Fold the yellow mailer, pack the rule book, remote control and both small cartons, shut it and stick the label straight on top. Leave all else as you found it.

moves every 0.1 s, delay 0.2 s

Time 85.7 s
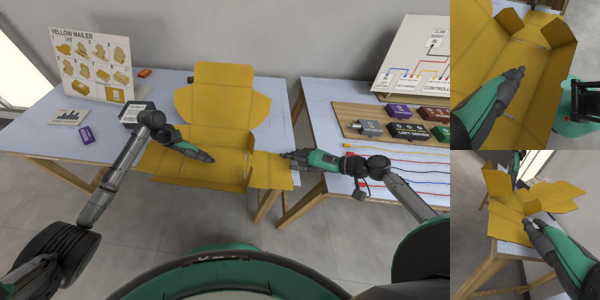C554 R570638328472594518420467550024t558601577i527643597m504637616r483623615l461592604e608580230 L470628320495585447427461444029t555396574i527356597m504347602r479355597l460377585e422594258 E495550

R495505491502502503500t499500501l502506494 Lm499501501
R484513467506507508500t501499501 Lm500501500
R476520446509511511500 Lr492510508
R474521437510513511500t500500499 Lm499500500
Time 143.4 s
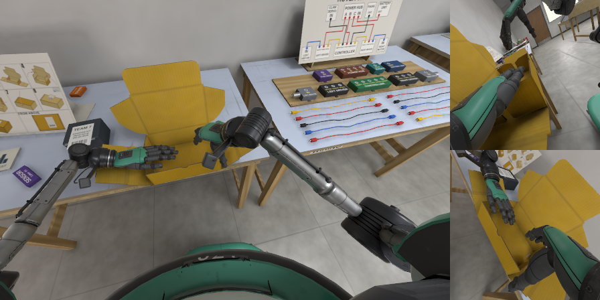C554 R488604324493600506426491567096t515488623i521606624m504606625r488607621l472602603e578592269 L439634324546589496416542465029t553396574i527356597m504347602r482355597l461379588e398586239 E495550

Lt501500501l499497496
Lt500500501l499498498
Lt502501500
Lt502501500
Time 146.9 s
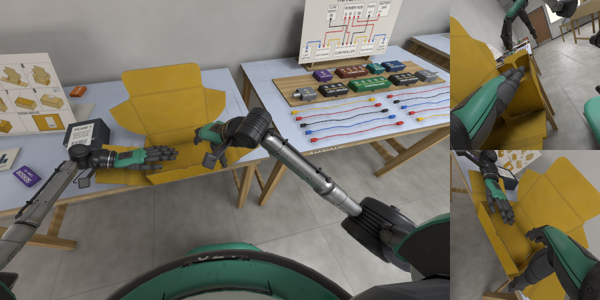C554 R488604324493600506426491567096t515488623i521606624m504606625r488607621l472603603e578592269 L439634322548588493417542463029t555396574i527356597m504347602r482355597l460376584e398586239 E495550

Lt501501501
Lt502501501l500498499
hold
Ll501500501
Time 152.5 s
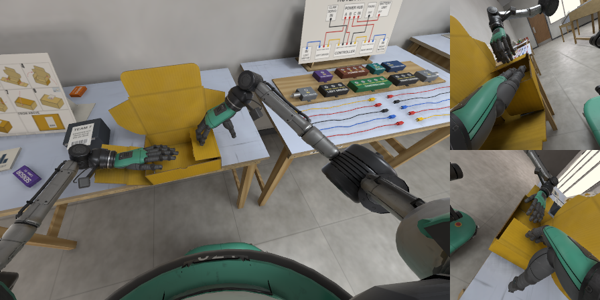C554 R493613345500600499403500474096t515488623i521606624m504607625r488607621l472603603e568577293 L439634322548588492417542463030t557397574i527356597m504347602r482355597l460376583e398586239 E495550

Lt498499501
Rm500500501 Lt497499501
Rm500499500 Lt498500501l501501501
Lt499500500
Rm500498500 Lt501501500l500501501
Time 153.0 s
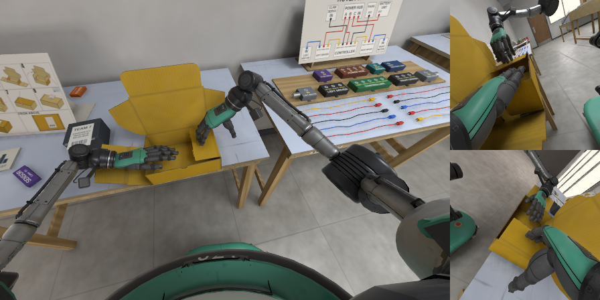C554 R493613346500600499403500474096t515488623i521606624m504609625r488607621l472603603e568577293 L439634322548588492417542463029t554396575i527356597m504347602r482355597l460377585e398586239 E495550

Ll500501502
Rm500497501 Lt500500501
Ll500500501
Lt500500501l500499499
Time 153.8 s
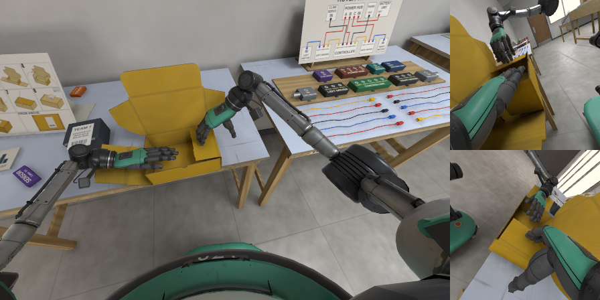C554 R493613346500600499403500474096t515488623i521606624m504607625r488607621l472603603e568577293 L439634322548588493417542463029t554395575i527356597m504347602r482355597l461379588e398586239 E495550

Rm500498500 Lt499500501l499498497
Lt499500501l499498496
Rm500498500 Ll500498496
Lt501501501l500498495
hold
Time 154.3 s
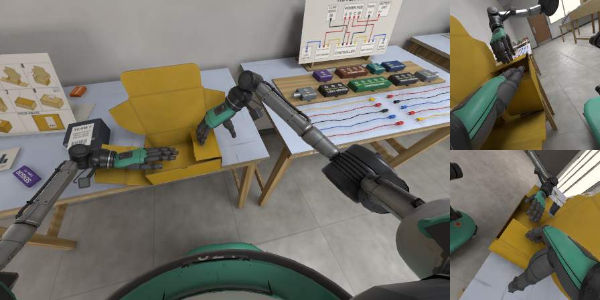C554 R493613346500600499403500474096t515488623i521606624m504606625r488607621l472603603e568577293 L439634322548588492417542463029t554396574i527356597m504347602r482355597l460378587e398586239 E495550

Lt501501501l500500498
Ll500499498
hold
hold
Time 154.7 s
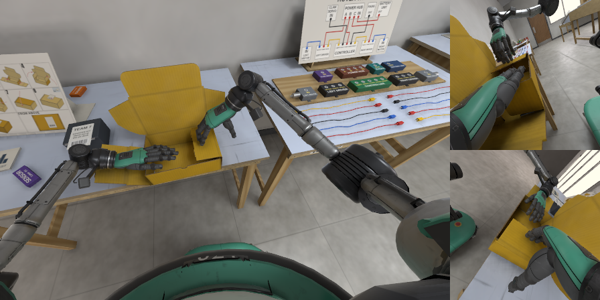C554 R493613346500600499403500474096t515488623i521606624m504606625r488607621l472603603e568577293 L439634322548588492417542463029t555396575i527356597m504347602r482355597l460377583e398586239 E495550

Rm501499501 Lt501501500l500500501
hold
Lt500500501
Rm500499500 Lt501500501l500501501
Rm500499500 Lt499500501
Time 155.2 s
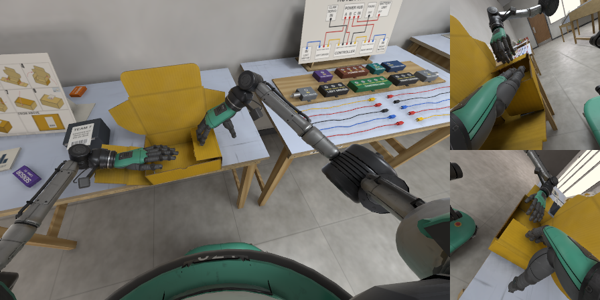C554 R493613346500600499403500474096t515488623i521606624m504606626r488607621l472603603e568577293 L439634322548588492417542463030t555396574i527356597m504347602r482355597l460376583e398586239 E495550

Rm500499500 Lt500501500l499501501
Rm500501500 Lt500501500l499498498
Ll499498499
Lt503501501
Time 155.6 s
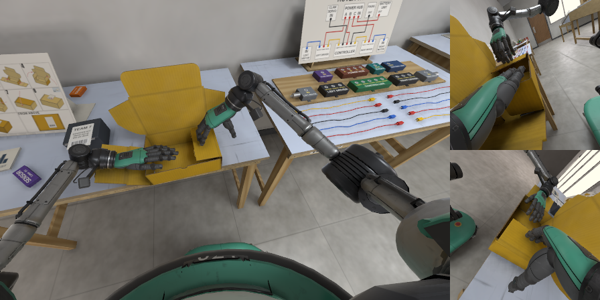C554 R493613346500600499403500474096t515488623i521606624m504606625r488607621l472603603e568577293 L439634322548588492417542463029t555396574i527356597m504347602r482355597l460377584e398586239 E495550

Rm500499500 Lt504502501l501502503
Rm500499500 Lt500501501l501502502
Lt496500501
Lt495499501l500501501
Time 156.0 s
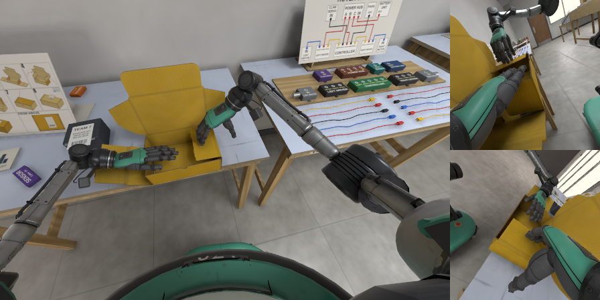C554 R493614346500600499403500474096t515488623i521606624m504607625r488607621l472603603e568577293 L439634322548588492417542463030t558397574i527356597m504347602r482355597l460376584e398586239 E495550

Lt500500501
Lt501500501l500501502
Lt499500501
Lt495499500l501500500
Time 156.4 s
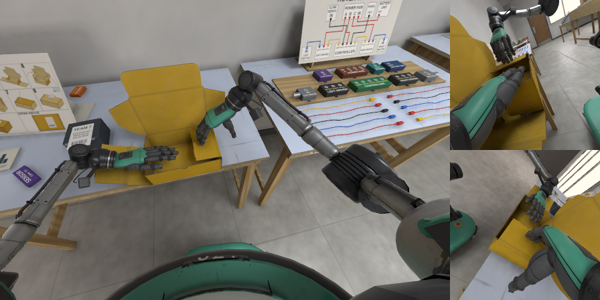C554 R493613346500600499403500474096t515488623i521606624m504607625r488607621l472603603e568577293 L439634322548588492417542463030t555396574i527356597m504347602r482355597l460378586e398586239 E495550

Lt496499500l501503503
Ll500500499
hold
Ll499496494
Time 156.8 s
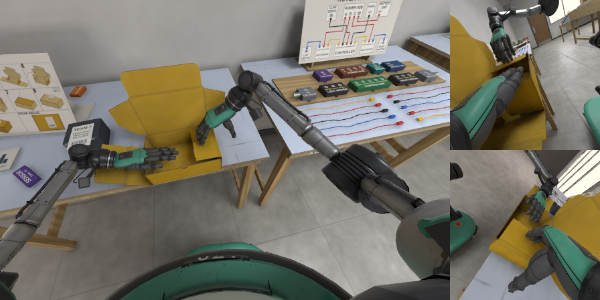C554 R493613346500600499403500474096t515488623i521606624m504607625r488607621l472603603e568577293 L439634322548588492417542463028t551395574i527356597m504347602r482355597l461381590e398586239 E495550

Ll499497495
Ll499497495
Ll499497495
Rm500498500 Ll499497494
Ll499497494
Rm500499501 Ll499497494
Rm500499501 Ll499497493
Ll499497493
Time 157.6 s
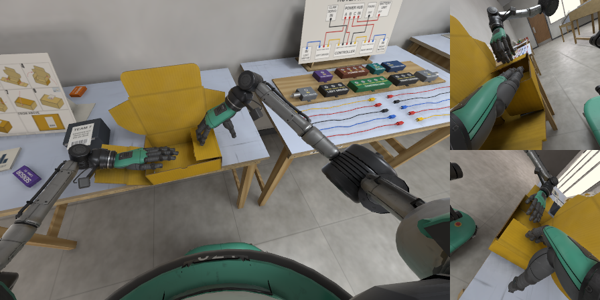C554 R493613346500600499403500474096t515488623i521606624m504606625r488607621l472603603e568577293 L439634322548588492417542463028t551395574i527356597m504347602r482355597l460378586e398586239 E495550

Ll500498494
Rm500499500 Ll500499497
hold
Lt500500501l500500501
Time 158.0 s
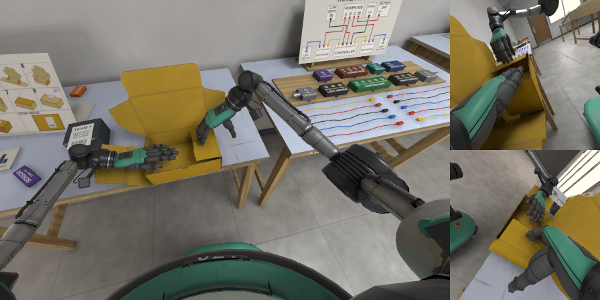C554 R493613346500600499403500474096t515488623i521606624m504606626r488607621l472603603e568577293 L439634322548588492417542463028t551395574i527356597m504347602r482355597l459374579e398586239 E495550

Ll500501502
Lt499501501l500501503
Lt499501501l500501503
Lt499501501l500501503
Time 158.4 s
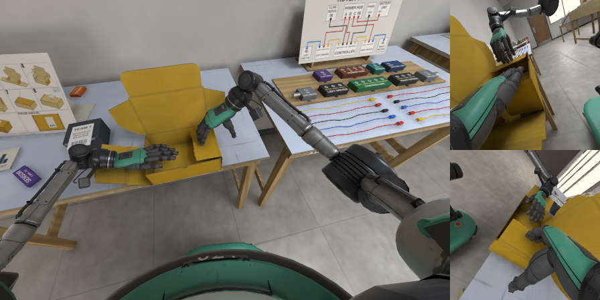C554 R493613346500600499403500474096t515488623i521606624m504606625r488607621l472603603e568577293 L439634322548588492417542463028t552395574i527356597m504347602r482355597l459374579e398586239 E495550

hold
Rm499500500 Lt501500501l501502502
Ll500500501
Ll500500501
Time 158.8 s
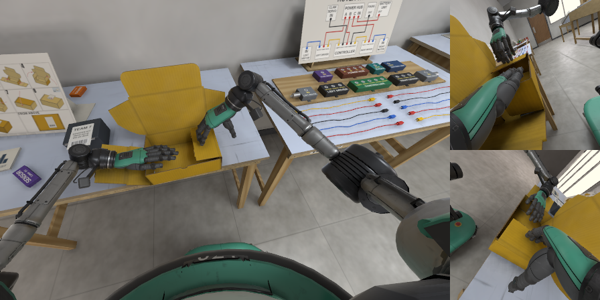C554 R493613346500600499403500474096t515488623i521606624m504606625r488607621l472603603e568577293 L439634322548588492417542463028t550395575i527356597m504347602r482355597l460375583e398586239 E495550

Rt500503501i500498501m500499500r500499500l500499501 Ll500501501
R499502501t500512501i500489501m500494500r500493500l500495503 Lt500501500
R498504501501500499500t500517501i500484501m500488500r500488500l500491505 Lt501501500
R496507500t500514500i500488500m500487500r500488500l500492504
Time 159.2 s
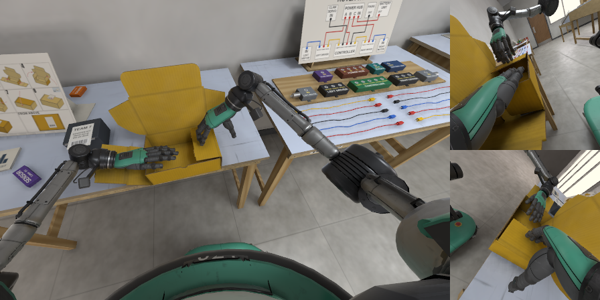C554 R493614345500600499403500474096t515488623i521606624m504606625r488607621l472603603e568577293 L439634322548588492417542463028t552395575i527356597m504347602r482355597l460376584e398586239 E495550

R496507500t500512500i500490500m500487500r500488500l500490504 Ll500501501
R496507500t500513500i500488500m500487500r500488500l500489502
R497508500t500511500i500488500m500487500r500488500l500488501 Lt499500500
R498509500t500504500i500489500m500488500r500489500l500491499
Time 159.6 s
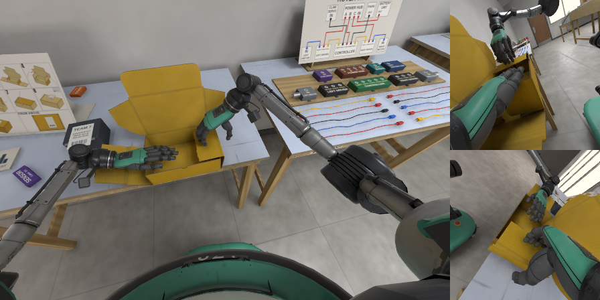C554 R492615345500600500404500474070t515507624i521589625m504594625r488592622l472592608e567577293 L439634322548588492417542463029t552395574i527356597m504347602r482355597l460377585e398586239 E495550

R499510500t500502500i500495500m500489500r500495500l500497499
R500509501i500495500m500495500r500497500l500499500
R501509501i500495500m500495500
R500509501t500501500m500495500 Lt501500501
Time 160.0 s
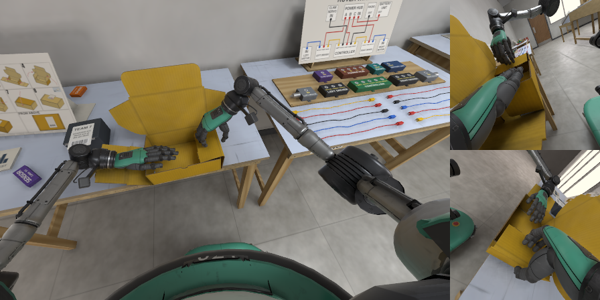C554 R490617345499600500404499474051t515516624i521581625m504583625r488578622l472579609e566578292 L439634322548588492417542463028t550395574i527356597m504347602r482355597l460378585e399586239 E495550

R499509500 Ll500499500
R499508500500500499500t500499500i500499500m500499500
R499508500t501510499i500495499m500498500 Lt498500500
R499509500t502521496i500490498m500496499 Lt499500500
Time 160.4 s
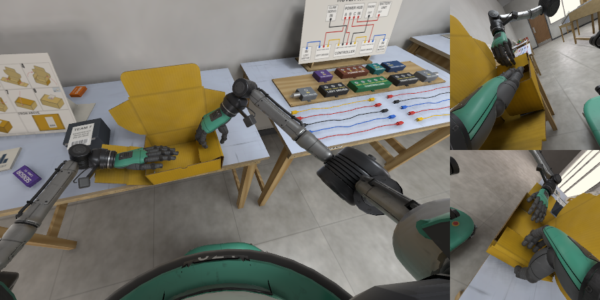C554 R489618345500600500404500474047t515517624i521577625m504579625r488577622l472579609e566578292 L439634322548588492417542463028t552395574i527356597m504347602r482355597l460377585e398586239 E495550

R498508500t502526493i499486497m500494499r500496500l500497500 Lt499500500
R498508500t499492501i500501501m500499501r500499500l501500500
R498507500t499484502i500506501l500501500
R498509500t499483503i500507502r500502500 Lt500501501
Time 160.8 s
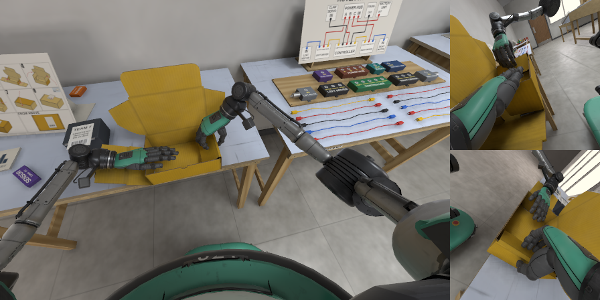C554 R489621345500600500404500474028t516530622i521571624m504575624r488576622l472578609e565579292 L439634322548588492417542463028t551395574i527356597m504347602r482355597l460377585e398586239 E495550

R499509501t500493501i500504501
R500508501t500501500 Ll501500499
R500508501i500499500m500499500
R500506501i500498499
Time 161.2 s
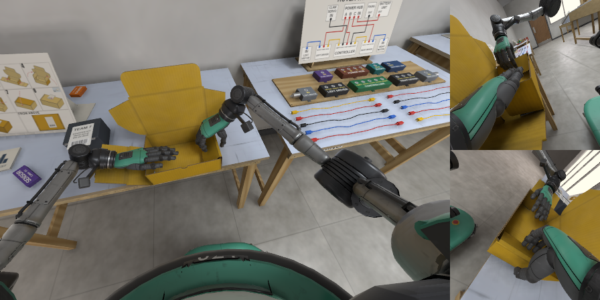C554 R489624344500600500404500474049t515514625i521578626m504577625r488577622l472579609e565579291 L439634322548588492417542463028t550395574i527356597m504347602r482355597l460377585e398586239 E495550

Ll499499498
Rt500501500 Lt501500501l499499497
Ri500499500 Ll499498496
Lt500500501l499498496
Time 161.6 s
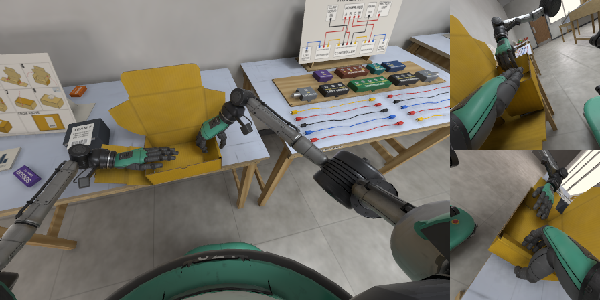C554 R488626344500600500404500474045t515517624i521577625m504577625r488577622l472579609e564580291 L439634322548588492417542463028t550395574i527356597m504347602r482355597l461379588e398586239 E495550

Ri500498500 Lt499500500l499497494
R501502501t500504500i501500500r500496500l500496500 Lt500501500l499496493
R501505500t500505500i500501500r500495500l500495500 Ll499496493
R502508500t500505500r500495500l500495500 Ll499496492
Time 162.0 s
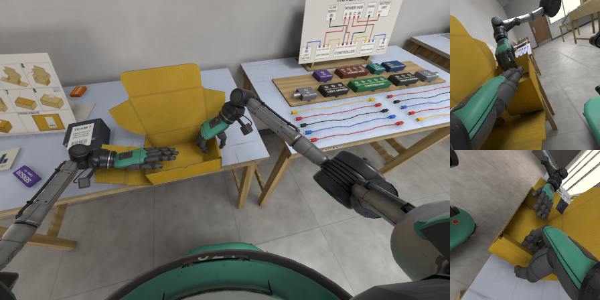C554 R488626344500600500404500474045t515517624i521577625m504577625r488577622l472579609e564580291 L439634322548588492417542463028t552395574i527356597m504347602r482355597l461379587e398586239 E495550

R502510500t500504500r499500500l500495500 Lt501500501l499497493
R503511501t500504500r500501500l500495500 Lt502501501l499496492
R504510502t500504500l500495500 Lt499500501l499497492
R504508502t500504500l500495500 Lt497499500l499499496
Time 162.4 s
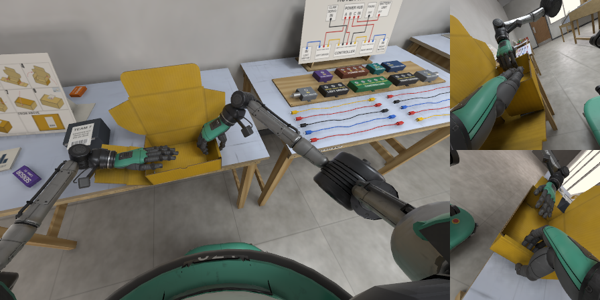C554 R489628344500600500404500474039t515523624i521578625m504576625r487573622l472573609e564580290 L439634322548588492417542463029t552395574i527356597m504347602r482355597l460374581e398586239 E495550

R504506502t500504500l500495500 Lt498500501
R504504502t500504500l501500500 Lt499500501l500501502
R504503502t500504500 Ll500501503
R504502502t500504500 Ll501501504
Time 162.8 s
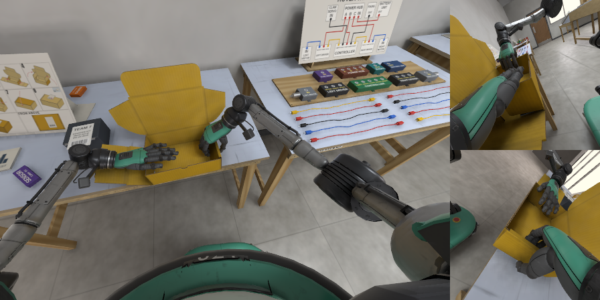C554 R491631345500600501404500474034t515528625i521578625m504576625r488574622l472568609e565581290 L439634322548588492417542463028t551395574i527356597m504347602r482355597l459373575e398586239 E495550

R504500502t500504500r500499500l500499500 Lt498500500l501502503
R504498502t500504500r500499500l500499500 Ll501502503
R502497502t500504500 Lt500501501l500501503
R501496502t500504500m500499500r500499500l500499500 Lt501501501l500501503
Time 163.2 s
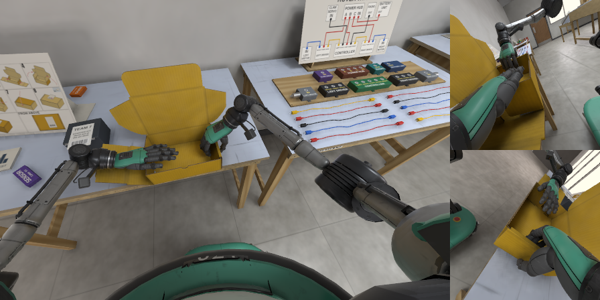C554 R492631345500600501404500473030t515532625i521578625m504577625r488575622l473570609e565581290 L439634322548588492417542463028t551395574i527356597m504347602r482355597l459374579e398586239 E495550

R500495502t500504500 Lt500500501
R500495502t499504500e503496503 Lt500500501l501502502
Rt500504498i500497500m500498499l500503500 Ll501502502
Rt502521491i500488498m500493498r500496499 Lt500501501
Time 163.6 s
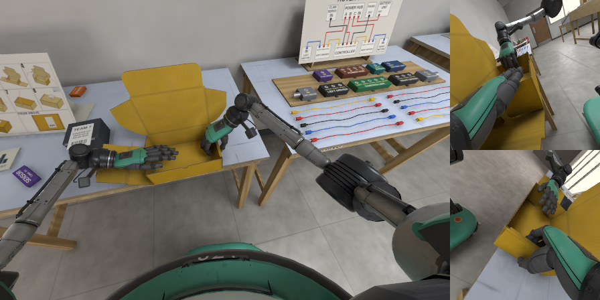C554 R492630345500600500404500473026t516537625i521578625m504578626r488576622l473571610e566581290 L439634322548588492417542463028t551395574i527356597m504347602r482355597l460375583e398586239 E495550

Rt504535481i499479496m500488497r500494499l500501500 Ll500501502
Rt505539476i499476494m501486496r500492498l500498500 Lt498500500l500501502
Lt498499500
Rt506537477i500478494m500488497r501493499
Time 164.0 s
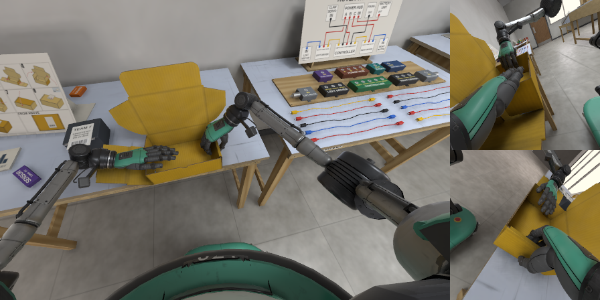C554 R492629345500600500404500473021t516540624i521576625m504576625r487575622l473573610e566580290 L439634322548587492417542463028t551395574i527356597m504347602r482355597l460377585e398586239 E495550

Rm500491498r501495499l500498499
Rt505528483i500483495m500492498r500496500
Rl500498500 Lt500501501l499499499
Ri499482494m500491497l500498500
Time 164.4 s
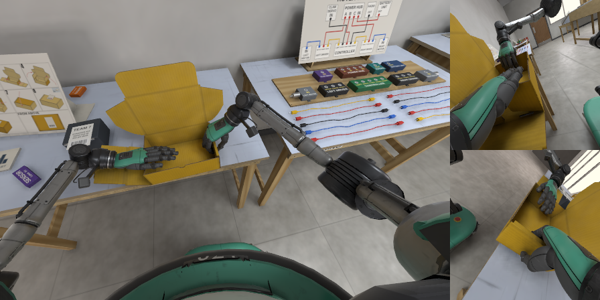C554 R493629345500600500403500474004t516550620i521568624m504568624r488569621l473571609e566580290 L439634322548587492417542463027t550394574i527356597m504347602r482355597l461378586e398586239 E495550

Rr500495499
Rl499500500 Lt500500501l500499499
Rt503521488i500487496m500494498r500496499 Ll501500500
R496500499t501507497i500496499m500498499r500499500l500501500
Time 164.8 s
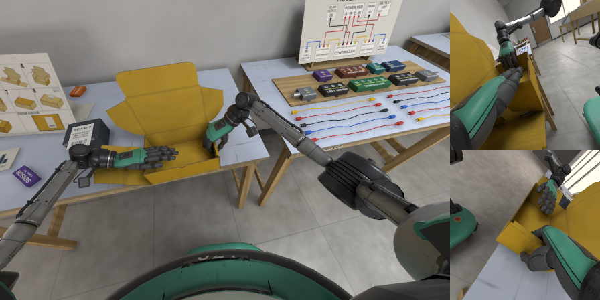C554 R493629345500600500404500474004t516549621i520567624m504568624r487568621l473569609e566580290 L439634322548587492417542463028t549394574i527356597m504347602r482355597l460377585e398586239 E495550

R495500499499501501500t500499500i500501500m500501500r500501500 Lt501501501l500501501
R494502499i500502500m500502500r500502500l501501500 Lt502502501l500499499
R495505499t500500499i500503500m500503500r500503500l500502500 L500506499t503502501l500500499
R496506499t500501499i500503500m500503500r500504500l500503500 Lt501501500l500499498
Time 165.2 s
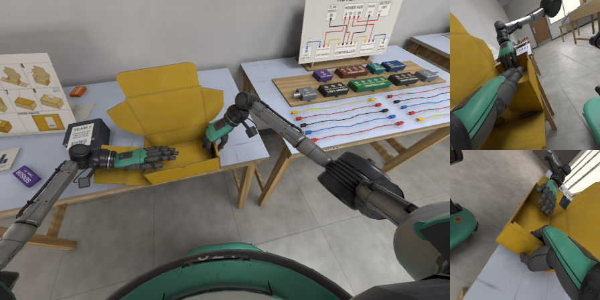C554 R492630345500600500403500474007t515546622i521567624m504568624r487568621l473570609e566580290 L439634322548587492417542463028t550394574i527356597m504347602r482355597l460377585e398586239 E495550

R497505499t501502498r500502500 Lt499500500l499500499
R497503499t501503498i500499500m500499500r500499500l500499500 Lt499499500l499500500
Rt501504498i500497500m500497500r500497500 Lt499499500
Ri500496500m500496500r500496500l500498500 Ll500501501
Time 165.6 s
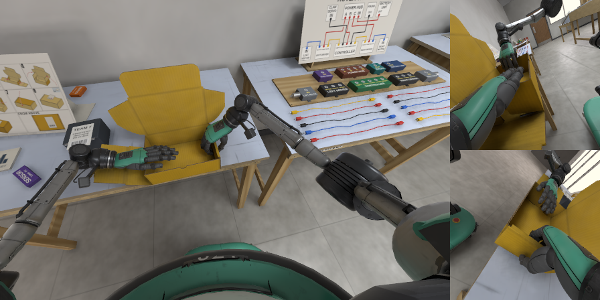C554 R492631345500600500403499475014t515542622i521571624m504571624r487572621l473572609e565580290 L439634322548588492417542463028t550395574i527356597m504347602r482355597l460376584e398586239 E495550

Rt501505498i500496500m500496500 Lt501501501
Rt500492502i500501501m500500501l499497500 Lt502502501l501501501
R498501500t500491502i500499501m500498501r500496500l499496500 Lt503502501l501501501
Rt500492502i500498501m500498501l500495500 Ll501501502
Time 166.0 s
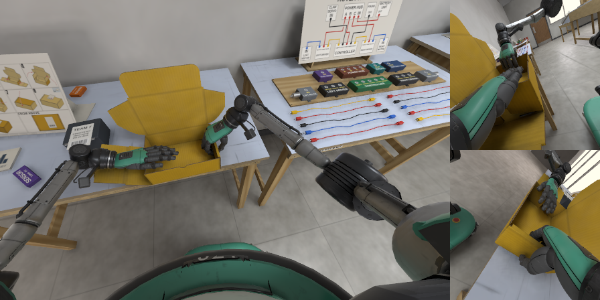C554 R491632345500600500403500475010t515542622i521567624m504567624r487568621l473570609e565580290 L439634322548588492417542463027t550394574i527356597m504347602r482355597l460377585e398586239 E495550

Rt500495501i500496500m500496500r500496500l500495500
Rt500497501i501495500m500496501r500496500l500495500 Lt502501501
Ri501495500m500496500r500496500l500495500 Lt501501501l500499499
Ri500495500m500495500r500496500l500495500
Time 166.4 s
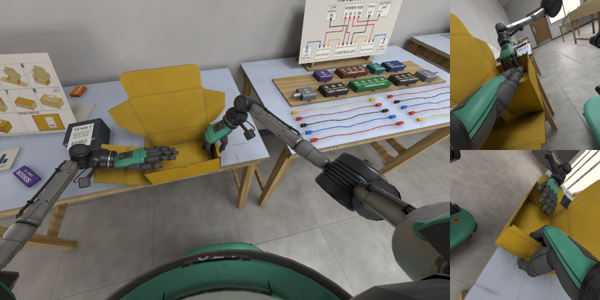C554 R491632345500600500403499475017t515533624i520565625m504565625r487564621l473565609e565580290 L439634322548588492417542463028t551395574i527356597m504347602r482355597l461378586e398586239 E495550

Rt500499500i499500500m500495500r500501500l500495500 Ll499499498
Ri500501500m500495500l500501500 Lt500500501l499499499
Rt501507498i500496499m500499499r500499500l500499500
Rt502521493i500488496m500496497r500498499 Lt501500500
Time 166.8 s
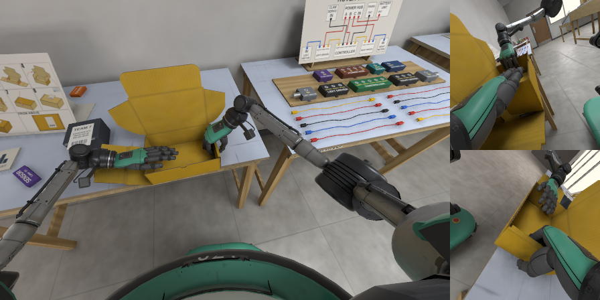C554 R491632345499600500403499474015t515531624i521561626m504560626r487561622l472559609e565580290 L439634322548588492417542463028t550395574i527356597m504347602r482355597l460377585e398586239 E495550

Rt504534484i499481492m501491495r501496499l501498499
Rt505535479i499477489m501488494r501495498l501497499 Lt501501500l500501501
Rt505534480
R501500501i500477489 Lt500501501
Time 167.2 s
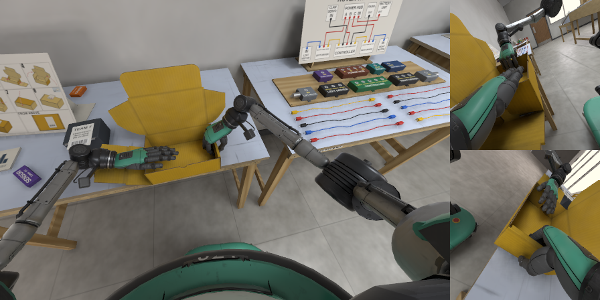C554 R491632345499600500403499474004t516540622i521558625m504559625r487560621l472559609e565580290 L439634322548588492417542463028t551394574i527356597m504347602r482355597l460377585e398586239 E495550

R501499502 Lt501501501l500500499
R502498502 Ll500499498
R503496502
R503495502 Lt501500500l501500500
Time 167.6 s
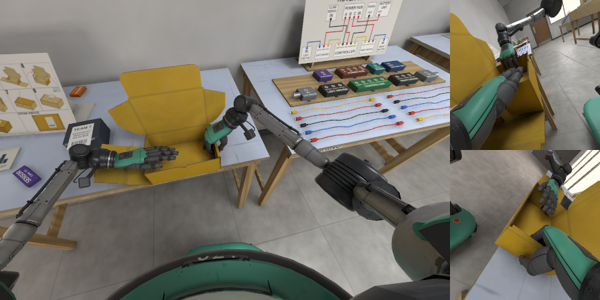C554 R491632345499600499404499474003t515541622i519558625m504559625r488560621l472559609e565580290 L439634322548588492417542463028t550395574i527356597m504347602r482355597l460378586e399586239 E495550

R502495502 Ll501500500
R501495502
R500496502 Lt501501501l500501501
R501497502
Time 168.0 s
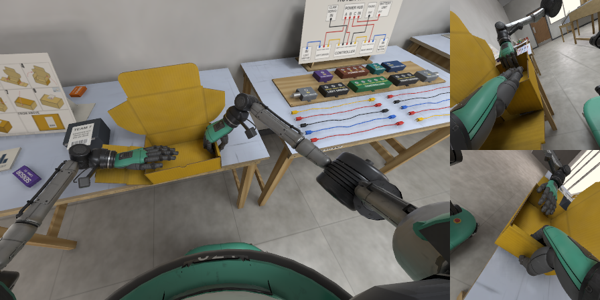C554 R492630345500600499404499474003t515541622i519559625m504559625r488560621l472559609e566580290 L439634322548587492417542463028t551394574i527356597m504347602r482355597l461377584e398586239 E495550

R501498502
Ll500501501
Lt500501501
hold
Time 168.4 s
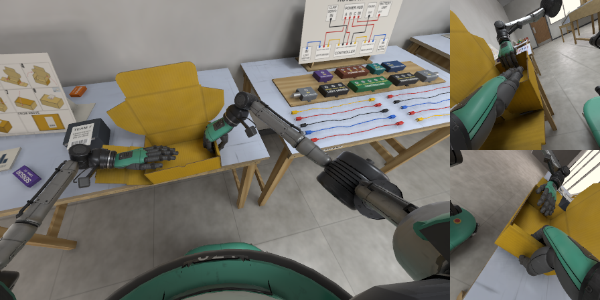C554 R492629345500600499404499473003t515541622i519559625m504559625r488560621l472559609e566580290 L439634322548587492417542462028t551395574i527356597m504347602r482355597l461378585e399586239 E495550

R501501501 Ll499500501
R501507501
R501513501 Ll499499500
R500512501 Lt501500501l500499499
R500507501 Ll500499498
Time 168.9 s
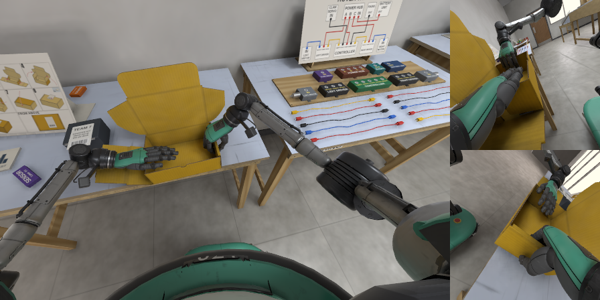C554 R492631345500600499404500474003t515541622i519558625m504559625r488560621l472559609e566580290 L439634322548587492417542462028t549395574i527356597m504347602r482355597l460378586e399586239 E495550

R500508501 Lt501501500
R500510501
R500512501t505533481l499497499 Lt500501500
R500513501t505534480i501478490l501498500 L500507500t500500501
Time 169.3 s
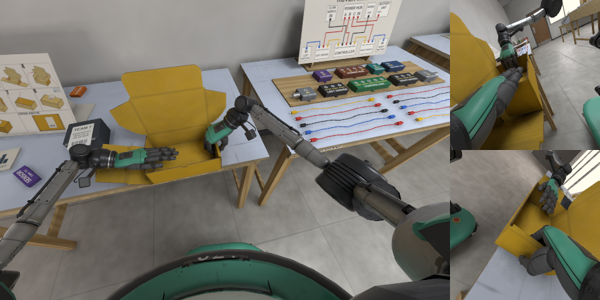C554 R492632345499600500404499474003t516540622i519558624m504559624r488559620l472559609e565581290 L439635323548587492417542463028t549394574i527356597m504347602r482355597l460379587e398586240 E495550

Lt501500501
R500513501 Ll500497496
L500507500
Ll500497495
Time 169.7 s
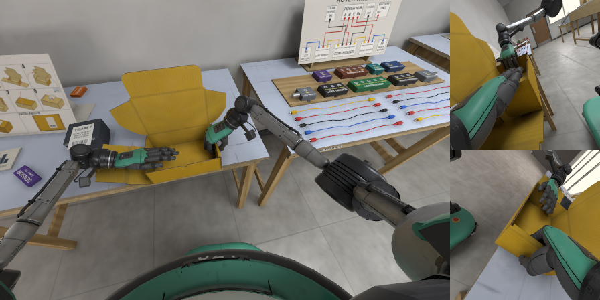C554 R491632346498600500404499474003t516540622i519558624m504559624r488559620l472559609e565581291 L439635323548587492417542463028t549394574i527356597m504347602r482355597l460379587e398586241 E495550

hold
L497498504501501500500l499498495
L490484509503501501500l499498495
L483470513504501501500l499498496
L476465510504501500500t505501500l500499498
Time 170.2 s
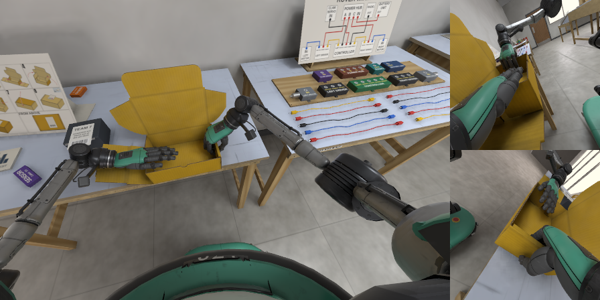C554 R492632346498600500404499474003t516540622i519558624m504559624r488559620l473559609e565581290 L438633323547588492417541464028t549394575i527356597m504347602r482355597l460377586e398586241 E495550

L469468503505501500500t506501500
R500513501 L462471494504501501500l500499499
L457474488504501501500
L455475486503501501500t495498500
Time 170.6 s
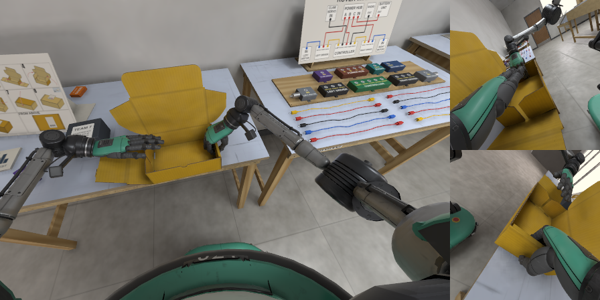C554 R492632346499600500404499474003t516540622i519558624m504559624r488559620l473559609e565581290 L428620325546589498416543468029t555396575i527356597m504347602r482355597l461378587e394582241 E495550

L455475487503501501500t495498500l499498498
L455474487503501501500t499499500e483479489
L465480490502500501500
L482491497501500500500
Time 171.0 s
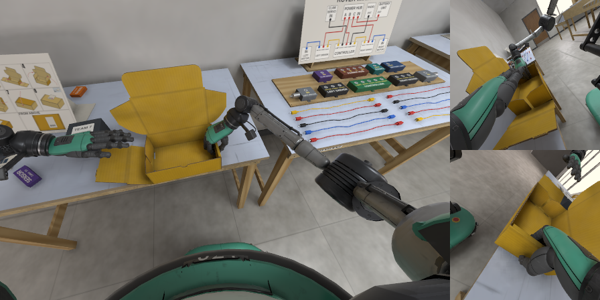C554 R492632346499600500404499474003t516540622i519558624m504559624r488559620l473559609e565581290 L409609319545590503415543471028t552395575i527356597m504347602r482355597l460376585e387575235 E495550

Lt497499500
L500502503
hold
Lt501501500
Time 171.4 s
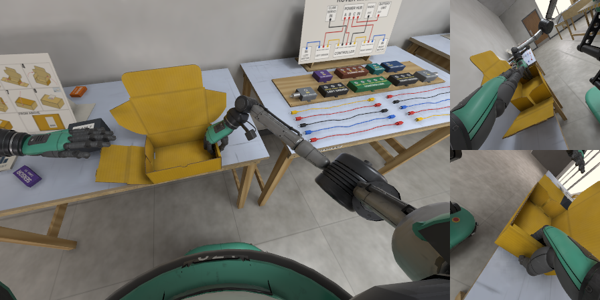C554 R492632346499600500404499474003t516540622i519558624m504559624r488559620l473559609e565581290 L402605317544589505415544472028t553395574i527356597m504347602r482355597l460376585e383571233 E495550

Lt503501500
Lt504501500
hold
L499501503
hold
